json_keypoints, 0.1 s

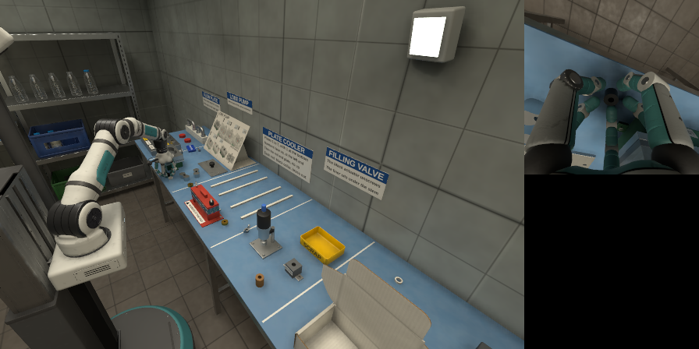R 391 602 17, 0 0 -100, 38 92 0, 36, tips 0 -27 145, 24 -8 145, 15 21 145, -15 21 145, -25 -8 145. Base. Camera 323 -829 786, 38 77 -51, 90 -44 0
{"arm": {"points": [390.5, 601.3, 137.1, 379.8, 575.7, 17.0, 401.3, 627.6, 17.2], "thumb": [0.0, -26.6, 145.3], "index": [23.8, -7.8, 145.3], "middle": [15.1, 20.8, 145.2], "ring": [-15.2, 21.1, 145.2], "little": [-25.0, -8.1, 145.0]}, "base": [0.0, 0.0, 0.000]}

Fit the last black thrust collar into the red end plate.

{"arm": {"points": [390.0, 601.5, 137.3, 381.9, 581.9, 17.2, 398.4, 622.0, 17.4], "thumb": [0.0, -24.3, 144.6], "index": [19.2, -6.1, 143.5], "middle": [12.1, 17.0, 143.4], "ring": [-12.2, 17.3, 143.4], "little": [-20.7, -6.9, 143.1]}, "base": [0.2, 0.0, 0.000]}
